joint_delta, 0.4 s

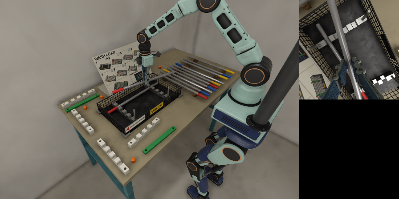R joints -11 41 10 87 -8 53 -52, 562 169 158, 0 0 -100, -97 25 0, 16. Torso joints 401. Base. Camera -90 765 752, 55 -53 -65, -70 -71 -1

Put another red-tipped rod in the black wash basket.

R468566530441467496431484 B500500500
